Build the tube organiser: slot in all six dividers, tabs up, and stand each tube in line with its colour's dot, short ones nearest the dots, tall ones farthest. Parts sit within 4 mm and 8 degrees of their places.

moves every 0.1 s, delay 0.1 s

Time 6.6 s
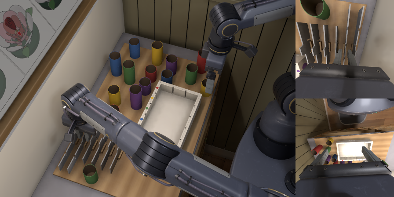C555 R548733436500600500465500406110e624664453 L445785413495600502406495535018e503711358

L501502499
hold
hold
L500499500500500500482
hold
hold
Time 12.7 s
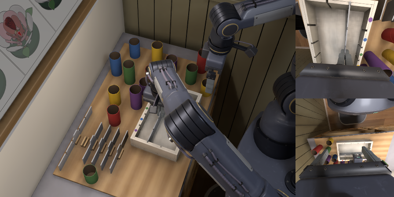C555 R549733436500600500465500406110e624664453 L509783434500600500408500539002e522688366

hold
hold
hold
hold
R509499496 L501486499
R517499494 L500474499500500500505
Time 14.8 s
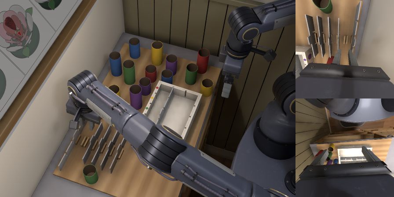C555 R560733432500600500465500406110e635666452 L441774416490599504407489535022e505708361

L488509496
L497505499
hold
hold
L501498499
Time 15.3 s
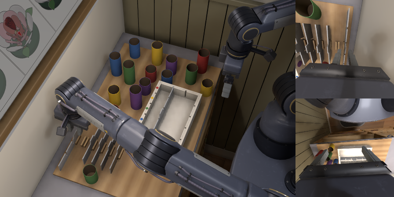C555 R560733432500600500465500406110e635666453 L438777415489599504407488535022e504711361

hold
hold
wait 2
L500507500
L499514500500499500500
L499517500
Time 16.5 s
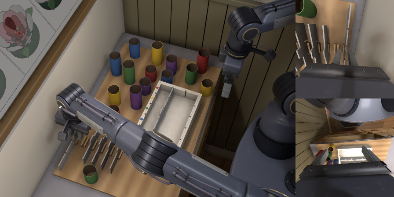C555 R560733432500600500465500406110e635666452 L437785415489599504407488534022e503715362

L501499499500500500478
L501499499
hold
hold
hold
hold
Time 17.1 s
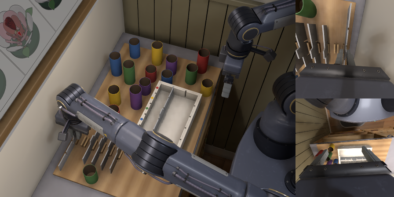C555 R560733432500600500465500406110e635666452 L437785415489599504407488534003e503715362

hold
hold
L501492499
L502484499
L502473499
L503465499
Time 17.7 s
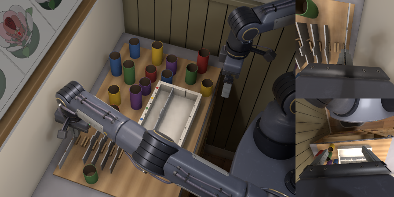C555 R560733432500600500465500406110e635666452 L437779415489599504407488534002e504713362

L506456498
L510453498
L518458501500501499500
L527470506500501498500
L538484508500501498500e511473486
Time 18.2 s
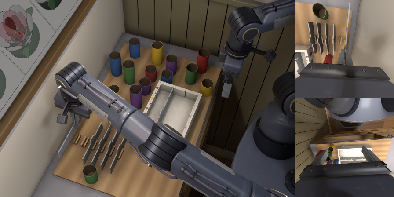C555 R560733432500600500465500406110e635666452 L445759416490599504407489535002e509702360

L547494508500500498500
L553500508500501497500
L554502509501501497500
L552503509501501497500
L553503508500501497500
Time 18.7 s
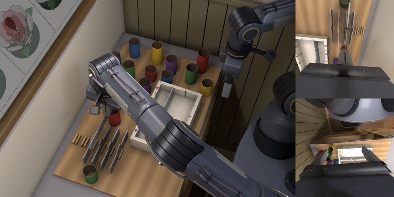C555 R560733432500600500465500406110e635666453 L474758421494600505407493537002e517687352

L553503508500501497500
L553503508500501497500
L553503508500501497500
L552503508500501497500
L552504508
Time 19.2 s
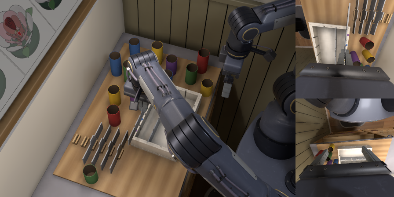C555 R560733432500600500465500406110e635666453 L503761426499600505408497538002e525679351

L551506507500500497500
L543512506
L532517505500501498500
L519517503
L508512500
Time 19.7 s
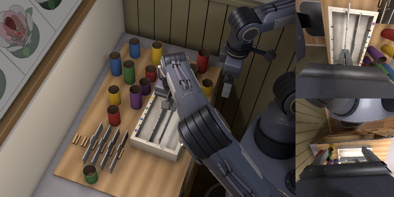C555 R560733432500600500465500406110e635666453 L520768429502600505408500539002e529677355

L503506499
hold
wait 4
L500500499
L500501498
L500502498
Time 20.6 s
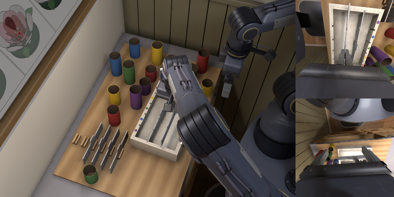C555 R560733432500600500465500406110e635666452 L520769429502600505408500539002e528678356

L500503498
L500505498
L500505498
L500505498
L501505498
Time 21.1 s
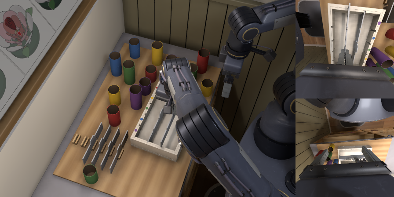C555 R560733432500600500465500406110e635666452 L520772429502600505408500539002e528678356

L501505498499500501500
L500505499498500501500
L500505499497500501500
L500505499497500501500
L501505499498500501500
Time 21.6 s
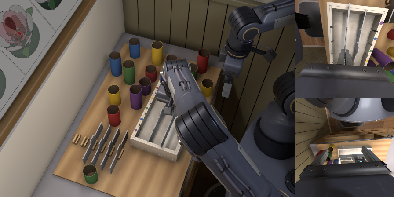C555 R560733432500600500465500406110e635666453 L520775429501600501408500539002e528680359

L501505499499500501500
L501505499
L500505499
L500505499
L501506499
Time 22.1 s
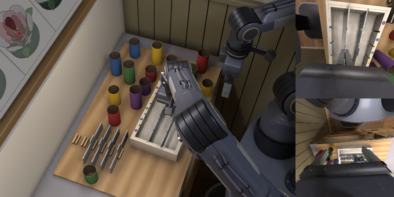C555 R560733432500600500465500406110e635666452 L520778429500600500408500539002e527681361

L501506499
L501505499
L500504499
L500505499
L500505499500500500515
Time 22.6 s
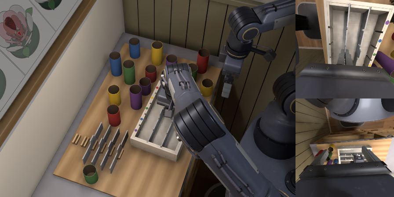C555 R560733432500600500465500406110e635666452 L520781429500600500408500539002e527682362

L501503499
hold
hold
hold
hold
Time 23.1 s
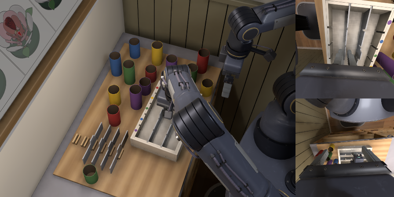C555 R560733432500600500465500406110e635666452 L520782429500600500408500539017e526682362

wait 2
L500489499
L500479498
L496477497
L491483493
L479492486500499500500
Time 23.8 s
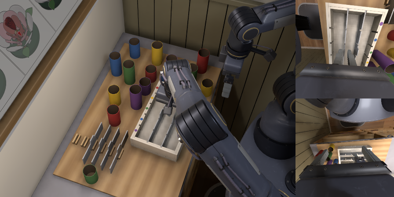C555 R560733432500600500465500406110e635666453 L517774427500600500408500539017e527679358

L469499480
L461502475500499500500
L458502473
L457502473500499500500e485507481
L458503474500499500500e485509483
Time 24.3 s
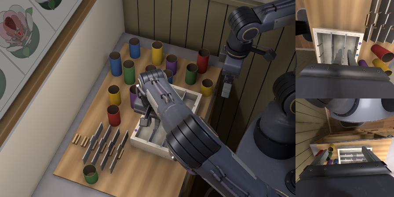C555 R560733432500600500465500406110e635666452 L495775414501600501407500537017e521681349

L458503474500498501500e487509485
L459503474
L465502477
L470501480
L481500488500499500500
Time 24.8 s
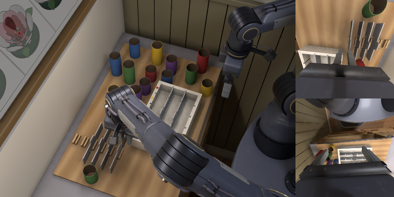C555 R560733432500600500465500406110e635666452 L477777403500600501407500536017e515686342

L489500493
L496500496
hold
hold
hold
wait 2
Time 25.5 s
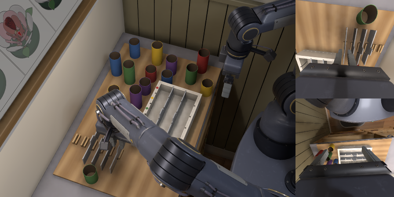C555 R560733432500600500465500406110e635666453 L474777401500600500406500535017e514687341

hold
L500509500
L500518500
L501523500
L501521499
L501515499
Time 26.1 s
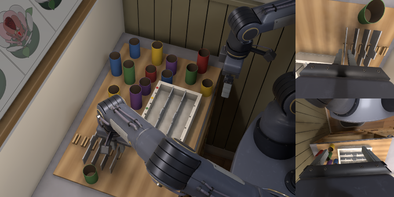C555 R560733432500600500465500406110e635666453 L474786401500600500406500535017e512690343

L501508500
hold
hold
L500499499500500500483
hold
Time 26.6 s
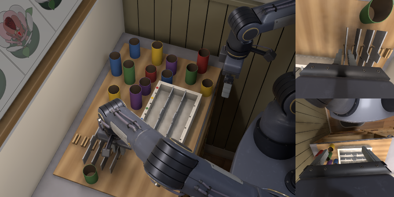C555 R560733432500600500465500406110e635666452 L474788401500600500406500535017e511691343

hold
hold
hold
hold
hold
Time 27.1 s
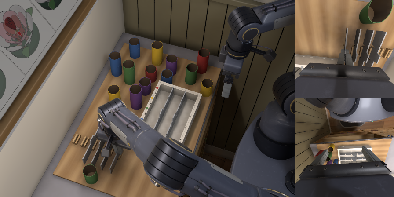C555 R560733432500600500465500406110e635666453 L474788401500600500406500535002e511691343

hold
hold
R501499500 L501498500
R504499508 L501492500
R508500517500501501500 L501483500
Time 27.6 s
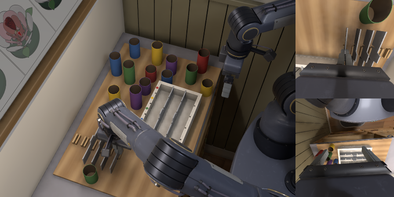C555 R561733434500600500465500406110e636667452 L474786401500600500406500535002e511690343

R511500525 L501473499
R511499527 L501466499
R509499522 L502466501
R506500514 L503471502500498500500
R504500507 L507482505500494500500
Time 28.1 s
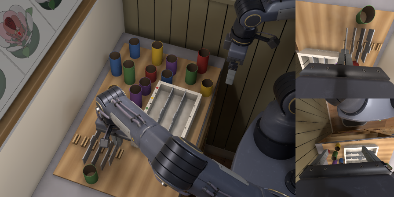C555 R565733445500600500465499406110e643669450 L475770402500600501405500533002e516685341

L512492510500489500500
L517498515501485500500
L520498518501483500500
L521498519501482500500
L521499519501482499500
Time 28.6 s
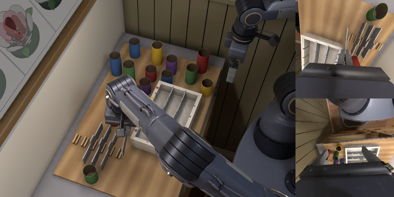C555 R566733446500600500465500406110e644669450 L484769411500600502400500504002e520682346

L521499519502481500500
L522499520502481500500
L522498519501482500500
L521498519501482500500
L520498519502482500500
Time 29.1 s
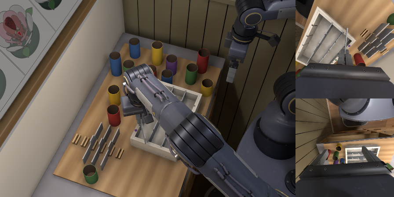C555 R566733446500600500465500406110e644669450 L494768421499600504404500473002e525679353

L520499519502482500500
L521499519501482501500
L521499519501482501500
L521498518501482501500
L520498518501481501500
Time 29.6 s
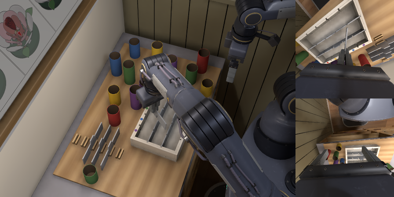C555 R566733446500600500465500406110e644669450 L506768432496600505420499439002e532678361

L521498519501481500500
L521498519501481501500
L520498518501482501500
L521499518501482501500
L520499517501483501500
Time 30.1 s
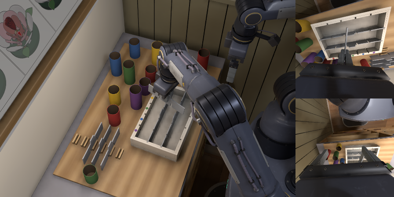C555 R566733446500600500465500406110e644669450 L516768442493600504443500418002e540677370

L518499515501484501500
L515502512501487501500
L510505508501492501500
L505509503501496500500
L501510500
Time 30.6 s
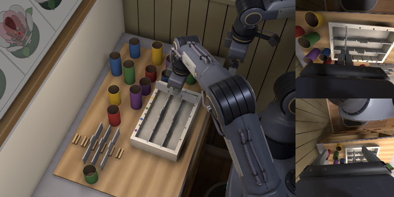C555 R566733446500600500465500406110e644669450 L522770448491599504461500408002e545679377

L500506498
hold
L501499499500500500500
hold
hold
